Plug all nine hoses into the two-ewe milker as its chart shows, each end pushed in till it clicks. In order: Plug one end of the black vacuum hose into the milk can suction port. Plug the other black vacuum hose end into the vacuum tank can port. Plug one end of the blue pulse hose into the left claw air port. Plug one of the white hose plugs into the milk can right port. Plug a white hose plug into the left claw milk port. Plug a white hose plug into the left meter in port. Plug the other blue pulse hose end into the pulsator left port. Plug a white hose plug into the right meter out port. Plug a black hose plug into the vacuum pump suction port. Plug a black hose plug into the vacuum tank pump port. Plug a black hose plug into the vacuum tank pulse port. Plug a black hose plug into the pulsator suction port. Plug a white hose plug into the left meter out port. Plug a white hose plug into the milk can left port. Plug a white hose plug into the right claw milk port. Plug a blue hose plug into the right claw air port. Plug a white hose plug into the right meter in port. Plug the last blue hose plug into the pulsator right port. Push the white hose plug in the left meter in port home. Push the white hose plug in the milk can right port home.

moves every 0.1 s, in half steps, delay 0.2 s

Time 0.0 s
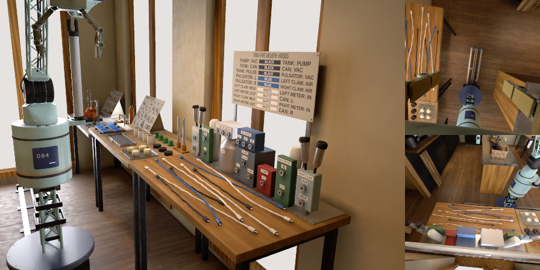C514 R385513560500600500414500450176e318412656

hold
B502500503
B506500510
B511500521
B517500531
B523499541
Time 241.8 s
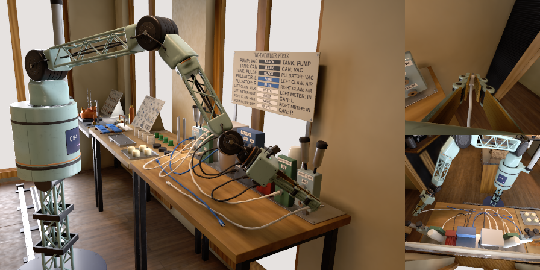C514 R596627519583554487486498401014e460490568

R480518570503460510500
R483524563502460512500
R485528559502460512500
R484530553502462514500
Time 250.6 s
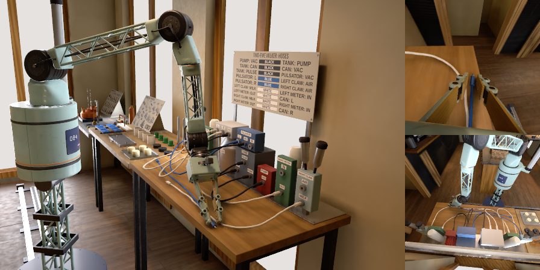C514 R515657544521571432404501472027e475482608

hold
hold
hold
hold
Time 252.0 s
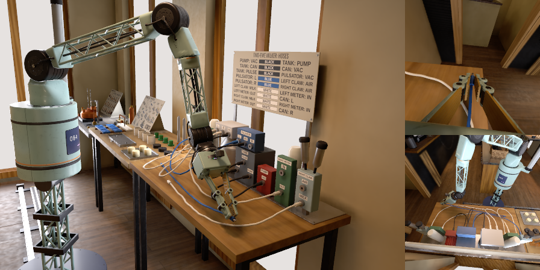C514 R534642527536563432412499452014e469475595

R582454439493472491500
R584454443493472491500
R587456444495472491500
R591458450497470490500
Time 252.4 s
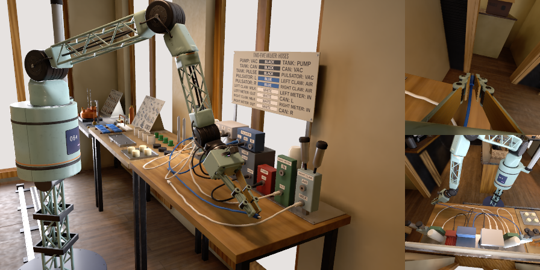C514 R551632513551558436422499437014e464475585

R592460453497468492500
R593460459497468492500
R591462462499470492500
R578470468499472494500
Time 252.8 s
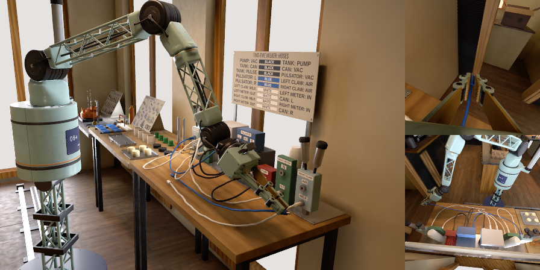C514 R571623502564553445436498423014e461478576

R564476472499476494500
R547480479499482494500
R530488487499488496500
R514494496499492496500
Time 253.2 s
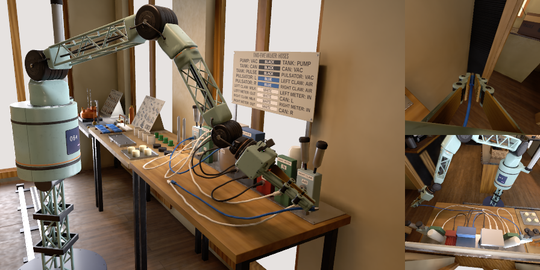C514 R588617495574552456449499414013e459483570

hold
hold
hold
hold
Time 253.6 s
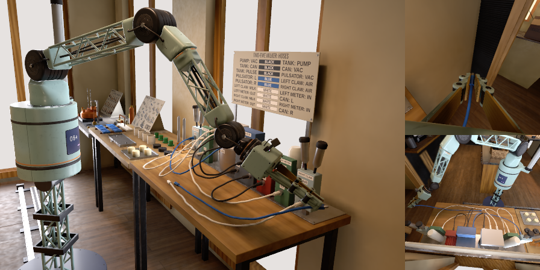C514 R590615494577550460454500411013e458485568

R503498518502492502500
R504498538502484502500
R503496556503476504500
R505498570503468504500
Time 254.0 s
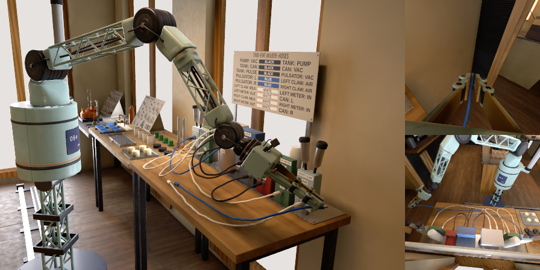C514 R591615496578550462457500410013e458483568

R506498576503464506500
R504498578505462505500
R504498578505460507500
R502498579505460507500
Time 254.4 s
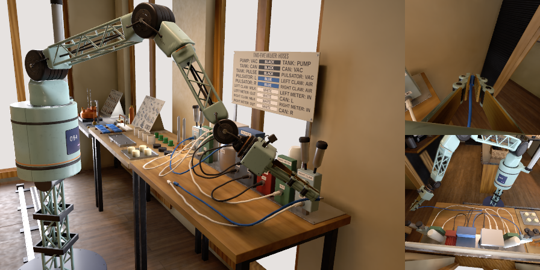C514 R592615511582553479477498403014e457479568

R502502577503460508500
R499506573503462508500
R496512565503462510500
R495516559502462510500
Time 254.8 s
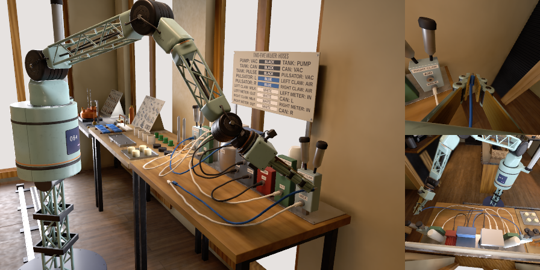C514 R593614528582557502503498400013e456478568

R494520556500464512500
R492522554500466512500
R491522550498466512500
R491526548496468513500
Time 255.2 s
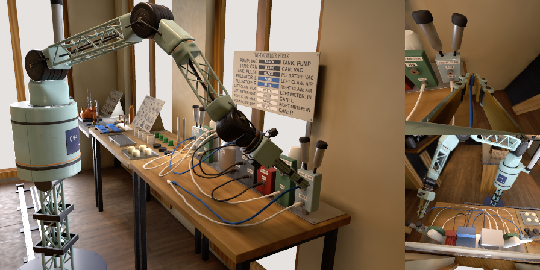C514 R592618541574564522529499404013e457482567

R491534544498474510500
R492538540499484506500
R494536529500492502500
R497528519
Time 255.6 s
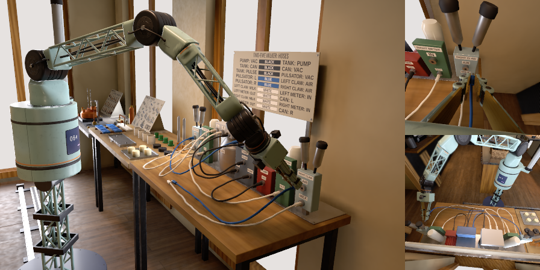C514 R590624551562570534548500412013e460489568

R497514507
hold
hold
hold
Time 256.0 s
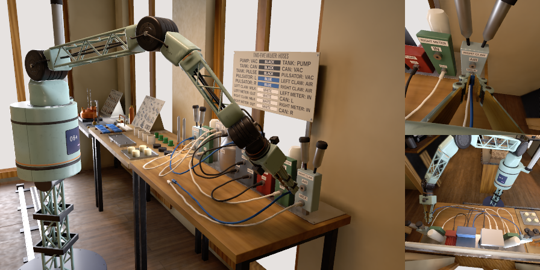C514 R589629554562570536550500413013e461491569

hold
R512496512
R524494523502500498500
R524498523500500498500
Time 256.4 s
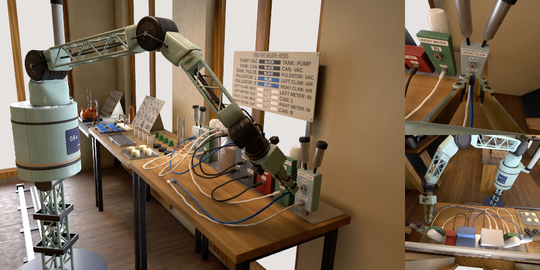C514 R590629555561570536550500414013e461492569

R516502514
R513502508
R515502508
R518500509
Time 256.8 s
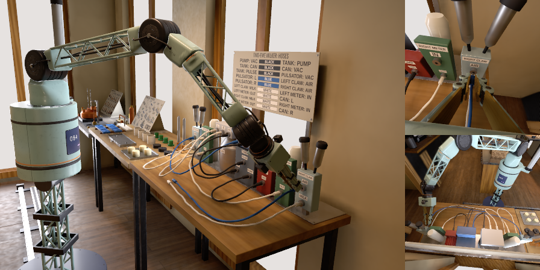C514 R594629559562570536550500414013e463494572

R520500513
R524500514
R524500514
R522500513
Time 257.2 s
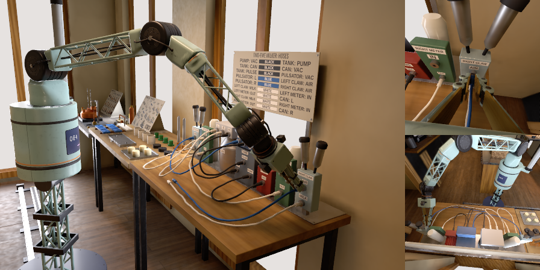C514 R596629560561571536550500414013e464495573

R515500508
R507500503
R500500500
R498498500
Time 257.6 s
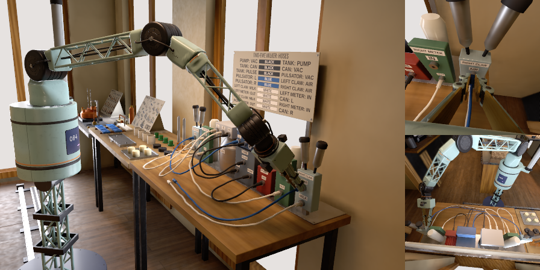C514 R597629560562570535550500413013e464495573

R498498500
hold
hold
R498498502502500500514
